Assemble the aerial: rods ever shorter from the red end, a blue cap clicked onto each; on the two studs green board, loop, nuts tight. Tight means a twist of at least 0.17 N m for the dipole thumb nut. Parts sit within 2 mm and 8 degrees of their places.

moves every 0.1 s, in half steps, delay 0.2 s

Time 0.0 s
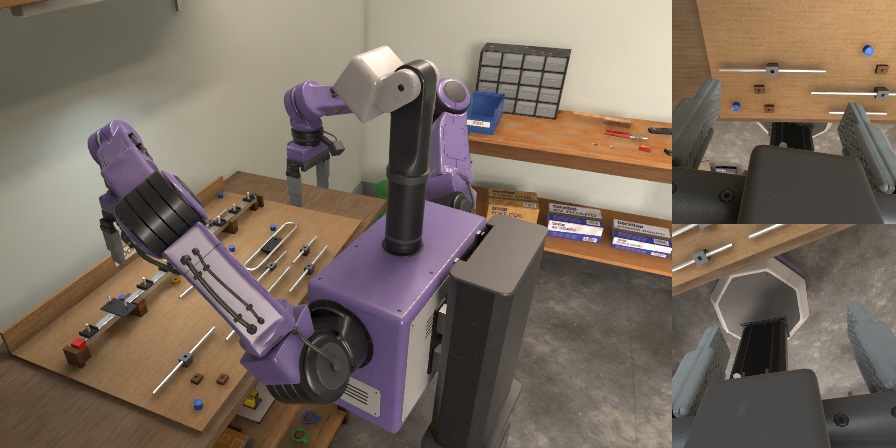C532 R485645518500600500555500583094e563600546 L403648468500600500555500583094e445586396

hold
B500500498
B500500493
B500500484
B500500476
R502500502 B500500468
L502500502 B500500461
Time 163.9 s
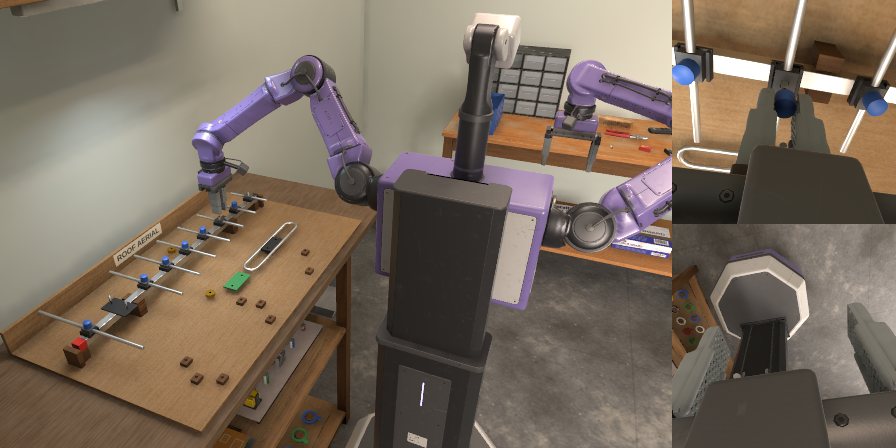C532 R645645553500600500591500459094e686600480 L416693581500600500540500591016e486593572

L500536500
L500538500e489518511
L500532500
hold
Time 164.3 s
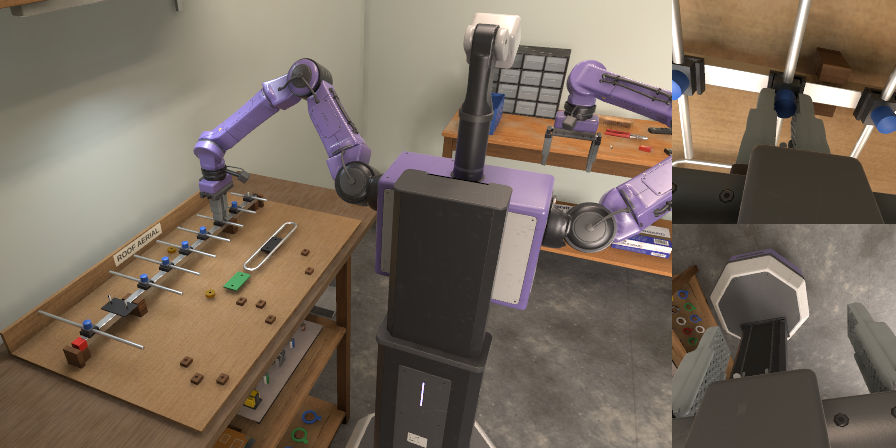C532 R645645553500600500591500459094e686600480 L416697581499600500540500591016e484595573

hold
L502528500
L502518500
L502508500
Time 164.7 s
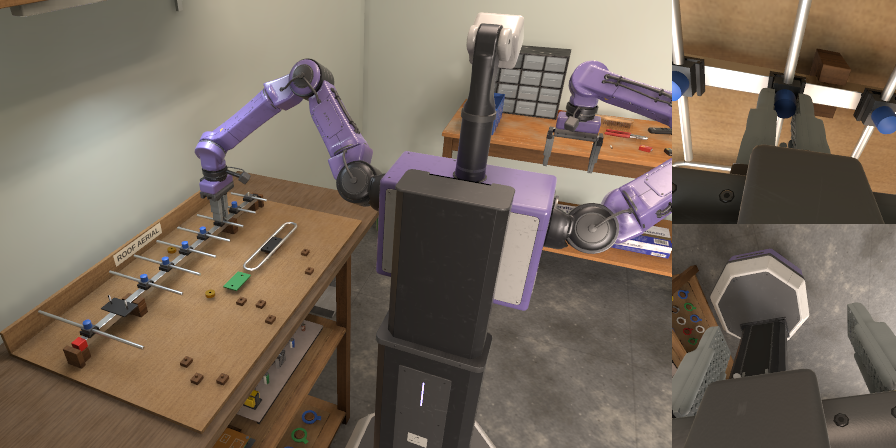C532 R646645553499600500591501459094e686600480 L416697581498600501541500591016e484595574

L502498500
L502490500
L502488500
L502488498500500500500
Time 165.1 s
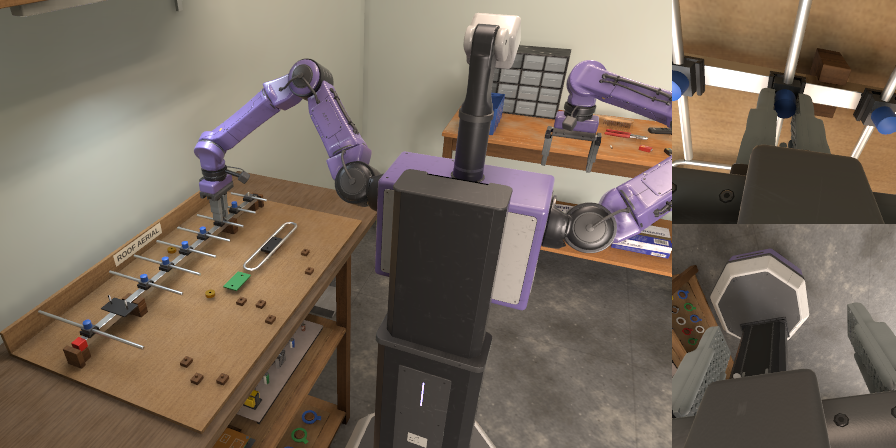C532 R645645553500600500591500459094e686600480 L416697581500600500540500592016e485595573

hold
hold
hold
hold
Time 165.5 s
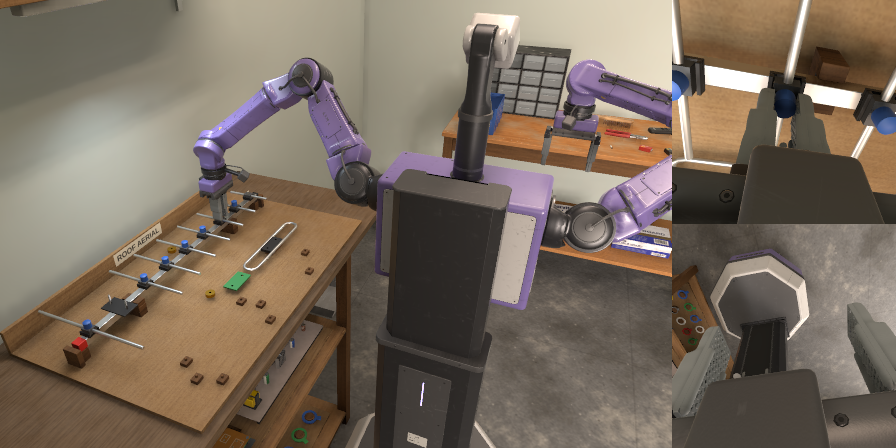C532 R645644553500600500591500459094e686600480 L416696581500600501540500592016e485594573

L502502500
L502506500
hold
L502502500500500500511
hold
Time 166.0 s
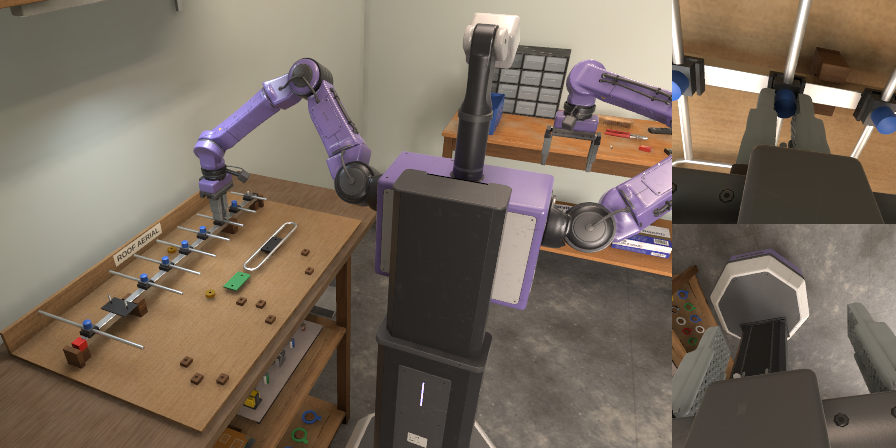C532 R645645553500600500591500459094e686600480 L416697581500600500540500591016e485594573

hold
hold
hold
hold
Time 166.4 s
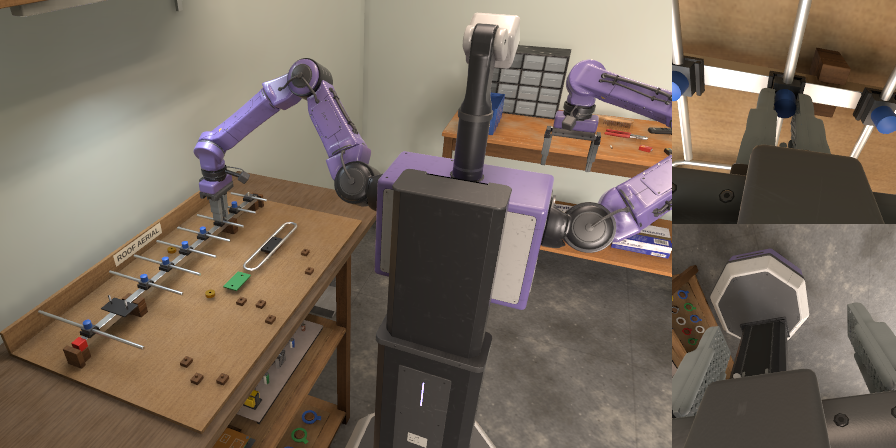C532 R645645553500600500591500459094e686600480 L416697581500600501540499591027e485594573

L498498500
L498486502
L497468508
L493446535500500504500
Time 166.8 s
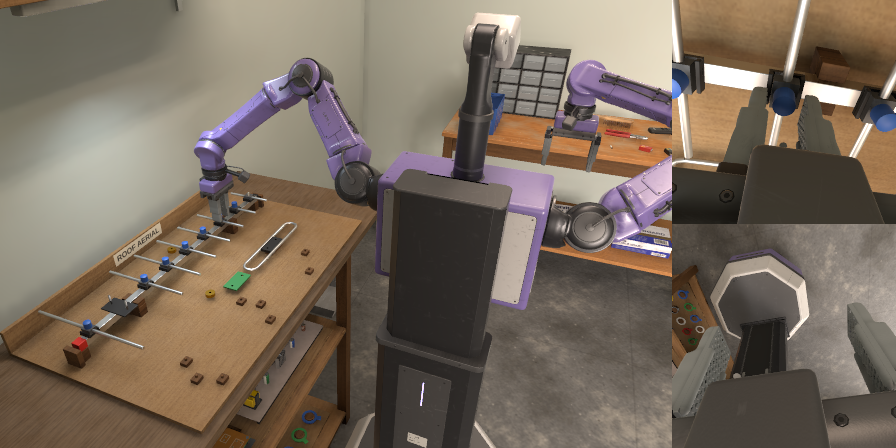C532 R645645553500600500591500459094e686600480 L416696581500600501540500592027e485594573

L487432563502500506497
L482440596503500508500
L477458616505500510500
L472480629505500512500e497536534
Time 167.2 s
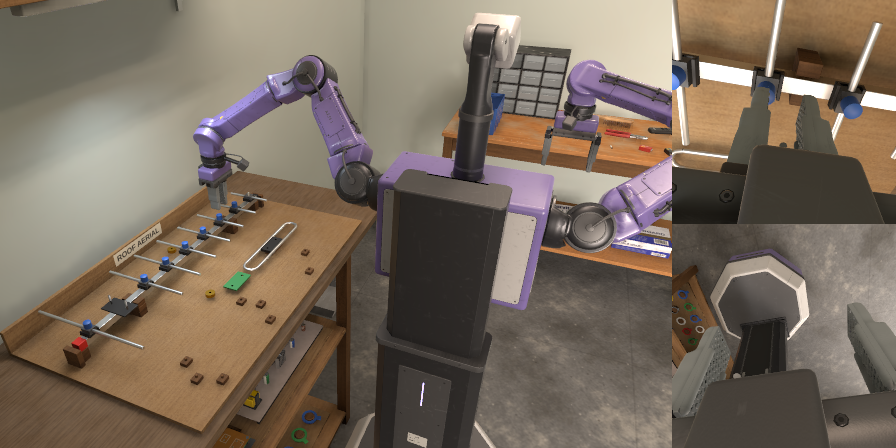C532 R645645553500600500591500459094e686600480 L414686590497600501540500592024e488593573

L471492633505500512500e491546537
L471496635507500511500e483554537
L473500635507500511500
L473502635507500511500
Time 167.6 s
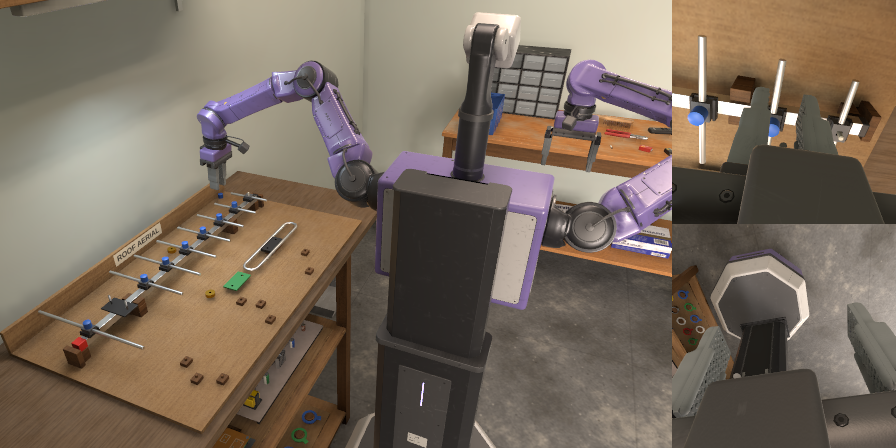C532 R645645553500600500591500459094e686600480 L409683612491600503540501592024e487600579

L473506633507500511500
L474516622507500511500
L476524606507500509500
L482530574505500508500
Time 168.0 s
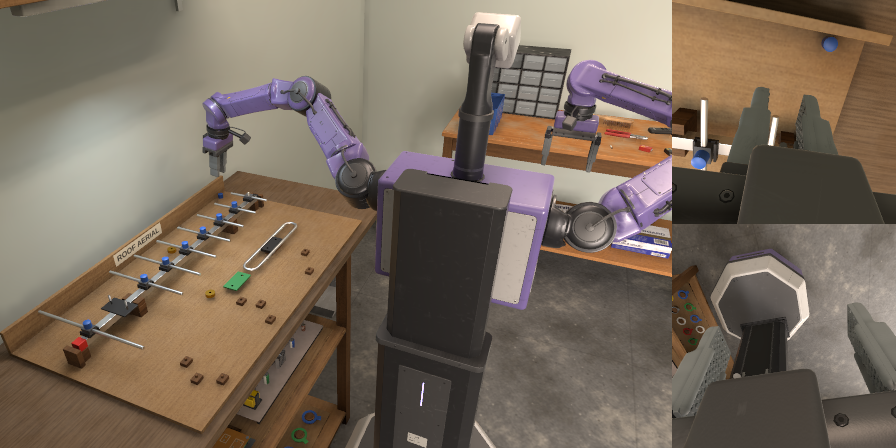C532 R645645553500600500591500459094e686600480 L405684634484599506540500592024e481612584

L487528543
L493520519
hold
hold
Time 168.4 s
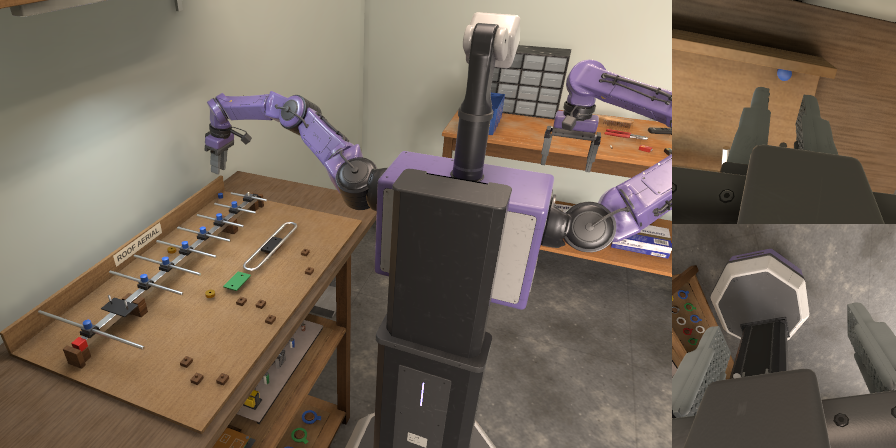C532 R645645553500600500591500459094e686600480 L403689644481598508540500592024e476622586

hold
L500514500
L500530500
L500552500
L498570500
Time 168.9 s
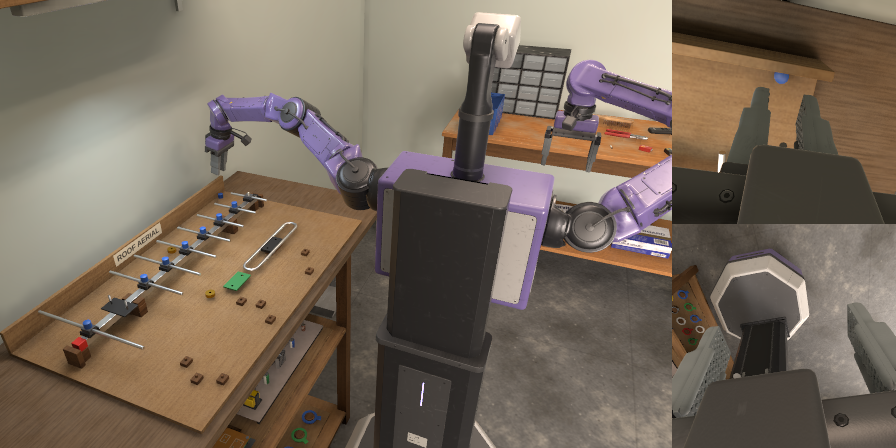C532 R645645553500600500591500459094e686600480 L403690644481598508540500592024e476624586

L498580500
L498582498
L500572500
L500558500
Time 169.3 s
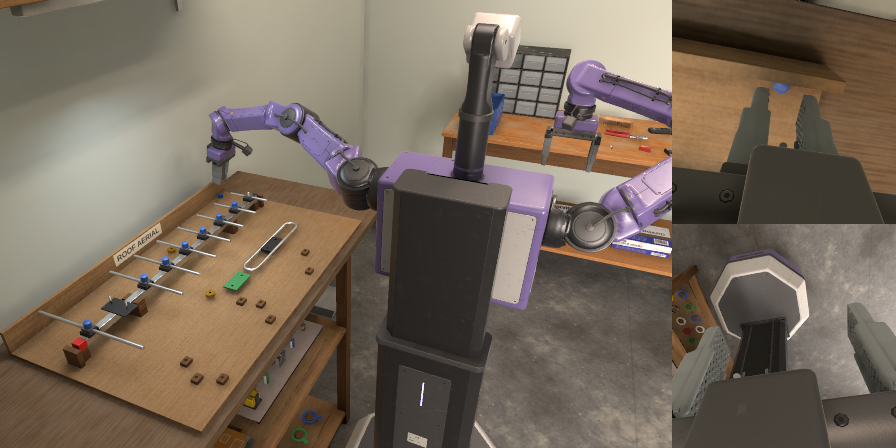C532 R645645553500600500591500459094e686600480 L402702644481598508540500592024e475630587

L500540500
L500526500
L500514500
L500506500
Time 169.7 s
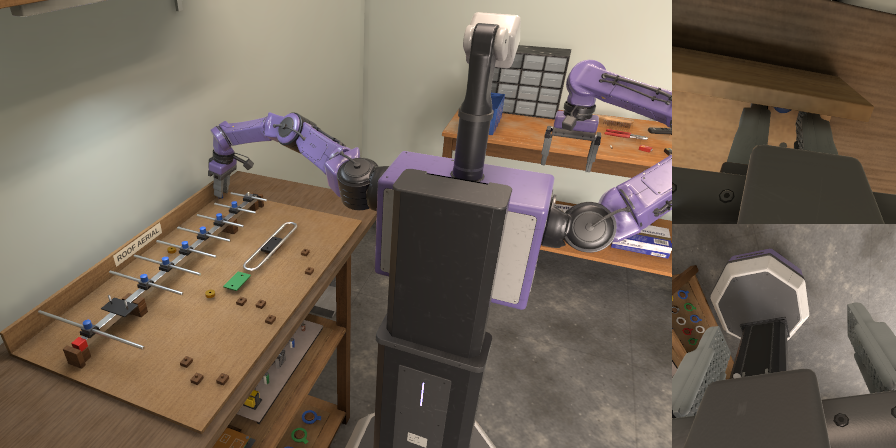C532 R645645553500600500591500459094e686600480 L402711644481598508540500592024e474635587

hold
hold
L500498500500500500476
hold
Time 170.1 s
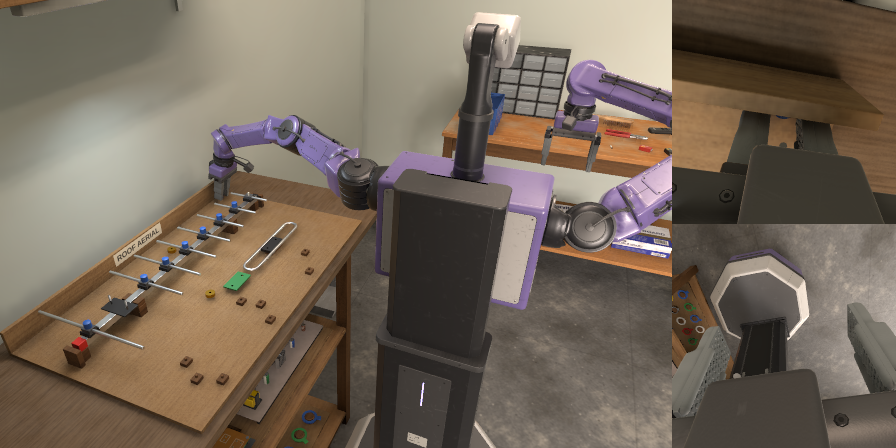C532 R645645553500600500591500459094e686600480 L402713644481598508540500592024e474636587

hold
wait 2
L502490500
L502478500
L504450498e516466505
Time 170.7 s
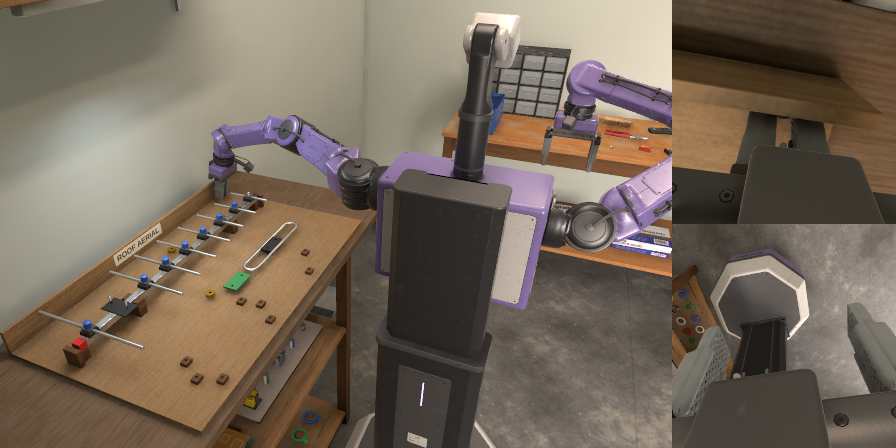C532 R645645553500600500591500459094e686600480 L402713644481598508540500592016e474635587

L507424493
L521402482
L536394469
L556406449
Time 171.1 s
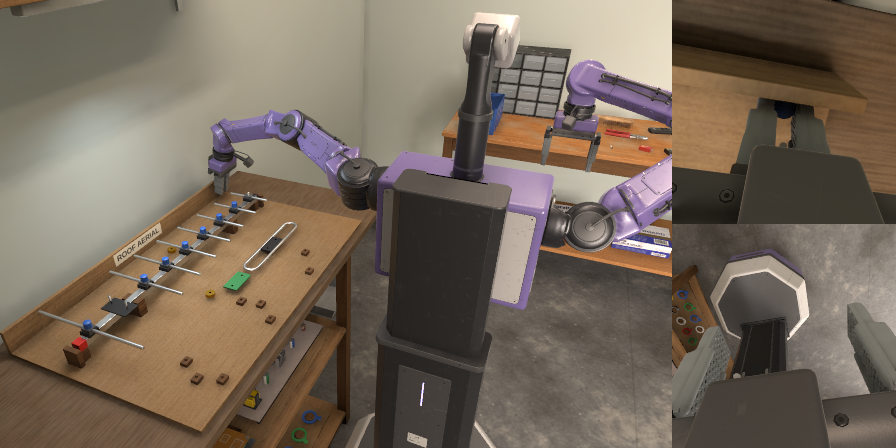C532 R645645553500600500591500459094e686600480 L403704644481598509540500592016e477627587

L575426432
L588456417e605394486
L595480412e605410482
L591496414e595430478
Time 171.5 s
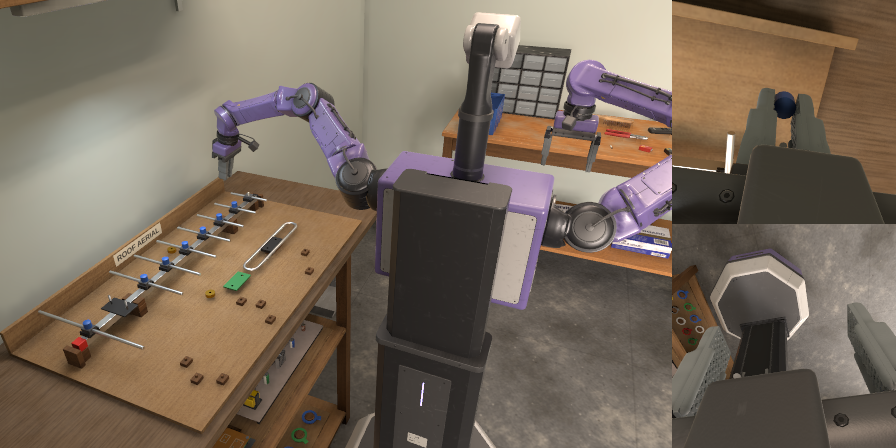C532 R645645553500600500591500459094e686600480 L412689635481598509540499591016e492607586

L584502425e578444476
L563506441e557462479
L545506460
L524506478
